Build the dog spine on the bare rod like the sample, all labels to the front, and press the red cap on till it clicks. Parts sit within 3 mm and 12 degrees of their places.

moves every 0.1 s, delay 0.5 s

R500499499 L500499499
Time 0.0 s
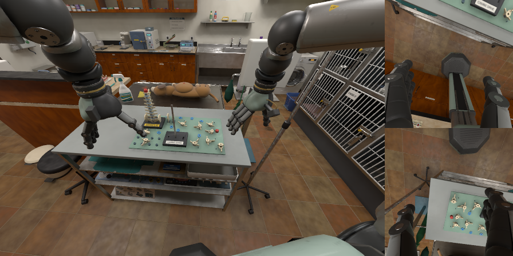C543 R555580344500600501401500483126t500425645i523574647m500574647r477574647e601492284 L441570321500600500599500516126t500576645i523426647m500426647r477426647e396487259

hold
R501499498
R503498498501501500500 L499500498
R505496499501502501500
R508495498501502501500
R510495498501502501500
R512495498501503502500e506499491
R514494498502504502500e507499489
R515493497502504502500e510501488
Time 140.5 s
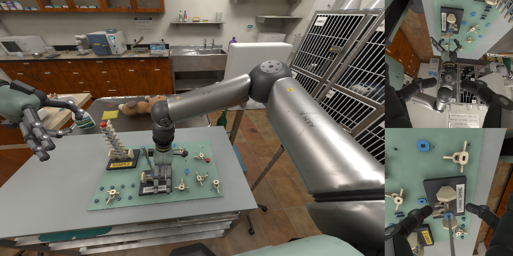C543 R467627323486599491510493401057t500462636i523602629m500537637r477602629e548528324 L417558321570572505491501600040t500530629i523398629m500472630r477397629e362520239

R498521539498545505500t500502501e506525505
R488520532500545506500t500501502i500499501m500495499r500499501
R479517523500543505500t500499500i500501500m500500499r500501500
R471515515500542504500t500502500m500500499
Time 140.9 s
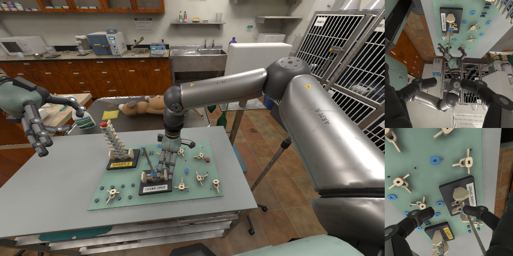C543 R475622337483598492483489402047t500466629i523602629m500531631r477602629e558529326 L416557322570571504494500600040t500530629i523398629m500472630r477397629e363518242

R463515507499539504500t500501499m500502500
R460515501499534503500 L502499499
R471518498499522502500t500501500
R485519497500511501500e479513497
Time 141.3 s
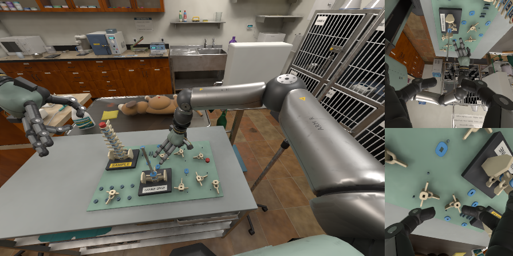C543 R475632355474596503427483434043t500468629i523602629m500528631r477602629e561540327 L416558322569572504494500600040t500530629i523398629m500472630r477397629e362518241

R497512498500504501500e491506499
hold
hold
R500499499
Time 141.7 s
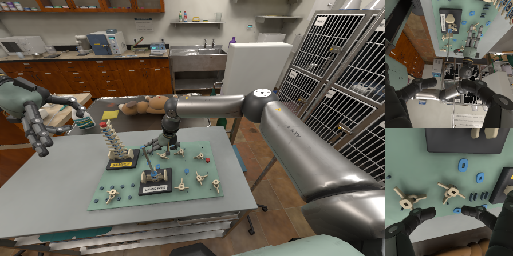C543 R460639360475595516404477485042t500469629i523602630m500528630r477602630e548550328 L416558322569572504494500600040t500530629i523398629m500472630r477397629e363518241

hold
hold
L501499499
R501499498
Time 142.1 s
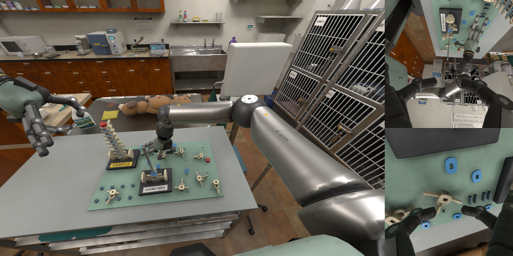C543 R457644359476595518403476495041t500469629i523602630m500528630r477602630e543553327 L416557322569572504494500600040t500530629i523398629m500472630r477397629e363518241

hold
hold
hold
R503508498
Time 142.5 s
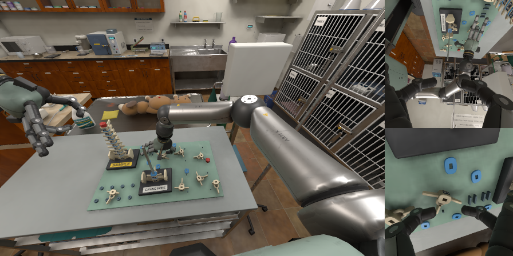C543 R456644359476595518403476495041t500469629i523602630m500528630r477602630e543553327 L416558322569572504494500600040t500530629i523398629m500472630r477397629e363518242

R505517497
R505520498
R503517500t500502500m500499500r500501499
R501510499t500506500m500495500
Rt500509500m500492500
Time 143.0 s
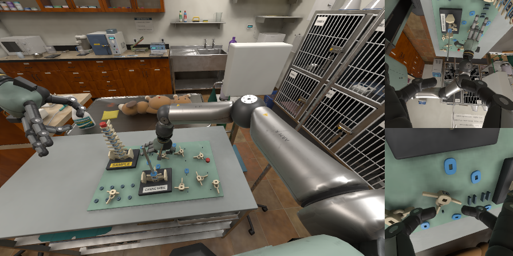C543 R456645359475595518403476495041t500469629i523602630m500528630r477602630e543553327 L416558322569572504494500600040t500530629i523398629m500472630r477397629e363518242

Rt500512500m500489500
Rt500501500i500500499m500499500
Rt500502498i500499501m500497498r500499500
Rt500503497i500495504m500494496r500496503
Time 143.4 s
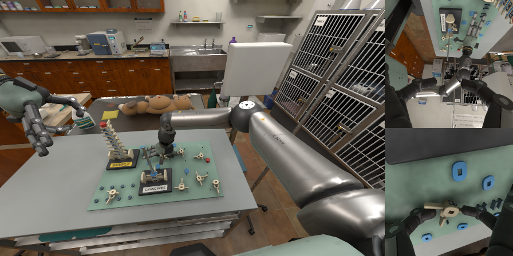C543 R457653359476595517403476495040t500470629i523602630m500528630r477601630e543558327 L416557322569572504494500600040t500530629i523398629m500472630r477397629e363518242

R501500499i500494505r500493505
Rt500504499i500492506m500494499r500494505
Rt500502500m500497500
Ri500497502m500498501r500501499
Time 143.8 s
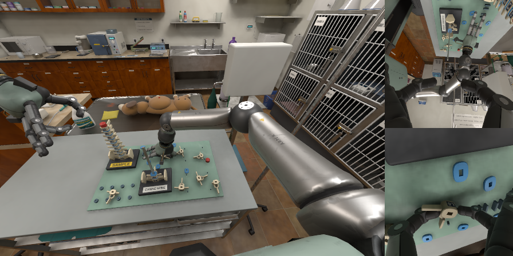C543 R457653359476595518403477495028t500476629i523601631m500522631r477601631e542558327 L416558322569572504494500600040t500530629i523398629m500472630r477397629e363518242

Ri500498501m500498500r500502498
Rm500497499r500503498
R501497499t500503500i500498501r500499500
R501483498i500498501 L501501499
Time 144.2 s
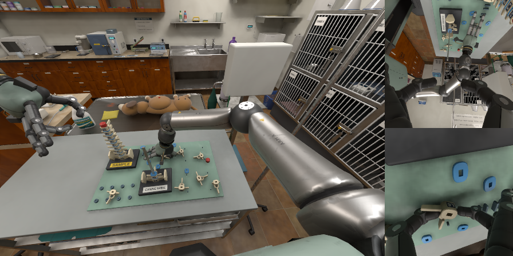C543 R457653359476595518403476495027t500476628i523594636m500521629r477591639e543559327 L416558322569572504494500600040t500530629i523398629m500472630r477397629e363518242

R502467497i500497501r500499500 L500502499
R504453491499498500500i500498501m500496499r500497501
R506445484497496500500e510468501
R506442480496494499500r500497502e508465499
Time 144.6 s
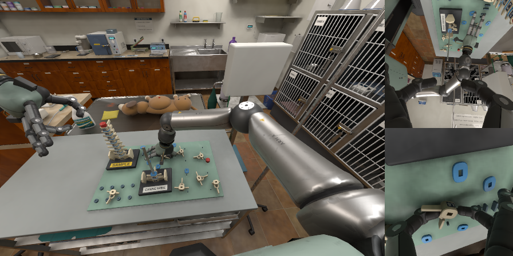C543 R457653359476595518403476495027t500476628i523591638m500521630r477593637e543559327 L416558322569572504494500600040t500530629i523398629m500472630r477397629e363518242

R505440477496492499500t500503498i500499501m500495498r500498502e506465497 L502499499
R503442476497489499500t500504498i500496502m500494498r500497502e504459494
R500443477498486499500i500494503r500494504e502455491
R497442476499484500500t500505497i500493503m500493497r500494503e498458489
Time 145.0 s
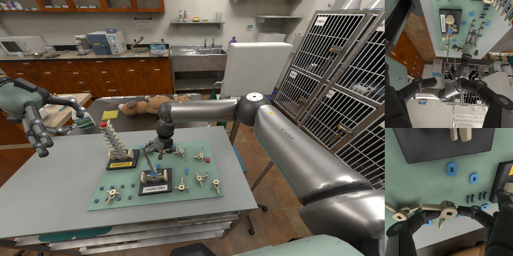C543 R458638356475595516403476493027t500477629i523588640m500521630r477590639e546552327 L416558322570572504494500600040t500530629i523398629m500472630r477397629e363518241

R494443475500483500500i500494503m500492497r500494503e497457485
R494444472501482500500e496460484
R494449469501482501500t500506498i500497502r500496502e497469486
R495459466502485502500t500505498e501471486
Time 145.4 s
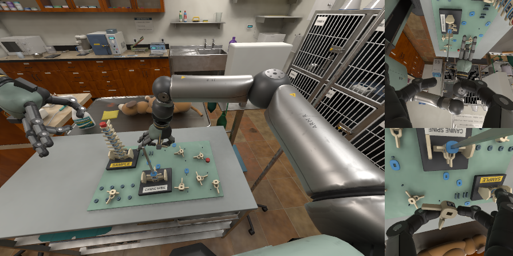C543 R459612347474596509405476480026t500477629i523586641m500521630r477587641e550535326 L416558322569572504494500600040t500530629i523398629m500472630r477397629e363518242

R498472466502489502500t500506497e503474486
R500491474502493501500t500504498m500495498
R500506484501496501500m500496499
R500508493t500503499i500504498m500497500r500504498
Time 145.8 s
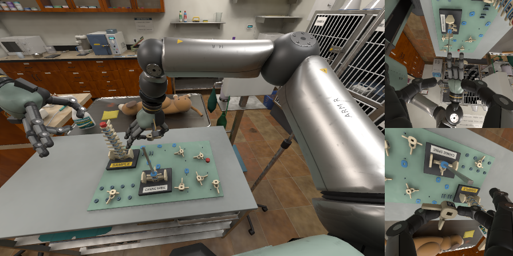C543 R456588335472596503414476456026t500477629i523580644m500520630r477580644e550516320 L416558322570572504494500600040t500530629i523398629m500472630r477397629e363518242

Ri500506497m500497499r500507497
Ri500507496r500508496
R502499498i500506497
R502499498500499500500r500504498
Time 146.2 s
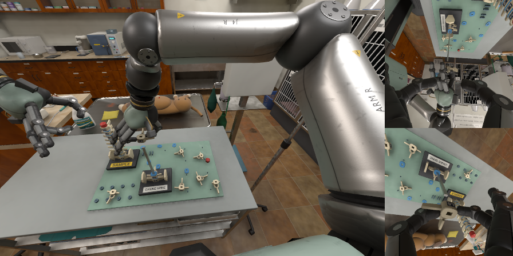C543 R454579323470595502422477442026t500477629i523578645m500520630r477578645e551506316 L416558323569572504494500600040t500530629i523398629m500472630r477397629e362518242

hold
Ri500502499m500496499r500502499 L502499499
Rr500502499 L503499499
hold
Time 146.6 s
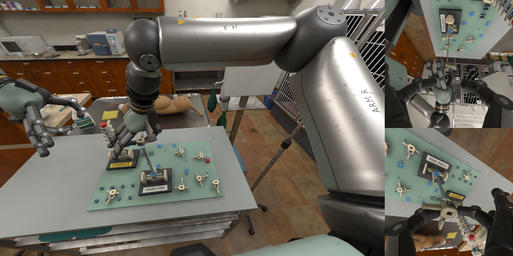C543 R454581322470595501422476442026t500477629i523583643m500521630r477584643e551508316 L416559323569572504494500600040t500530629i523398629m500472630r477397629e363518242

hold
Rr500503498
hold
R501502499499501498500r500503497
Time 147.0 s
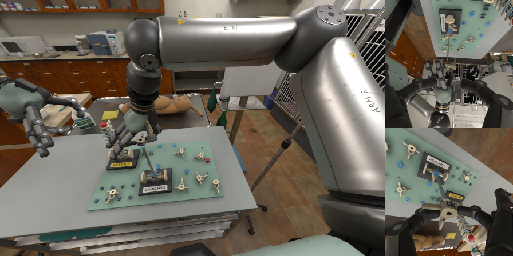C543 R454581322470595501423476441026t500477629i523587640m500521630r477588640e551508316 L416558322569572504494500600040t500530629i523398629m500472630r477397629e363518242

R501507501498503494500
R500510501498503493500
R500509499r500497502
R501508499 L501499499
R503508500
R503507499
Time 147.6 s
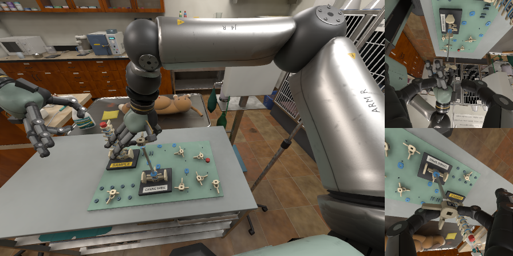C543 R454581322471596500422477442026t500477629i523588640m500521630r477592638e550508316 L416558322569572504494500600040t500530629i523398629m500472630r477397629e362518242

hold
R501500499
hold
hold
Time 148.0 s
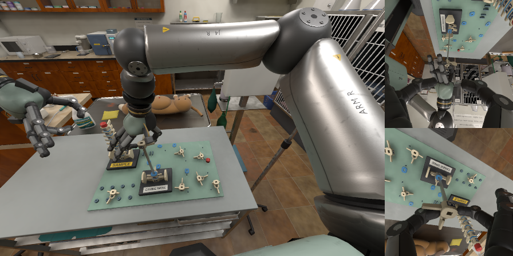C543 R454585323477597499419481444026t500477629i523588640m500521630r477590638e546509316 L416559322570572504494500600040t500530629i523398629m500472630r477397629e363518242

hold
hold
R503499499
hold
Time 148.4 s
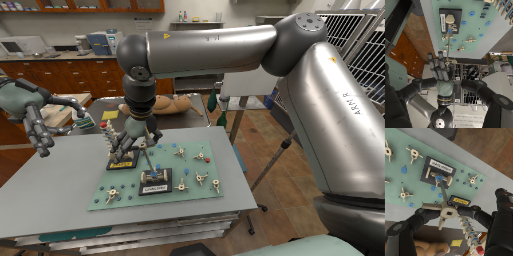C543 R454588323477597499419480444026t500477629i523588640m500521630r477589640e546510317 L416558322569572504494500600040t500530629i523398629m500472630r477397629e363518242

hold
Rr500499500
hold
R502501499501500501500
R502512500507501504500t500502499i500501499r500501499
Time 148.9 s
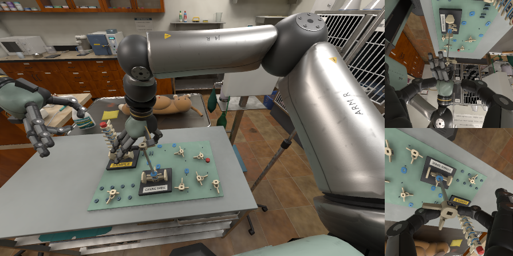C543 R454588323477597499419480444026t500477629i523588640m500521631r477589640e546510317 L416558322569572504494500600040t500530629i523398629m500472630r477397629e363518242

R502525500513503509500m500497499r500502499
R503534500520505514500i500502499e516515509
R503538500524506517500
R502542499518505514500
R502548499510502508500i500499500m500494498r500499501
R502553500505501504500t500502499r500498501e490534511
